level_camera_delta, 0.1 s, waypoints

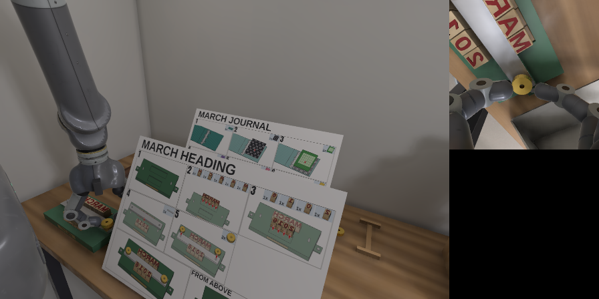R -283 423 479, 0 100 0, 90 0 43, 26, tips 0 -26 158, 30 121 160, 0 23 160, -30 122 160. Base. Camera 1265, 1 42 91, 100 -2 0

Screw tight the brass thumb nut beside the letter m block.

R500499501500416500498t500502500i500504496m500498500r500504497 B500500500
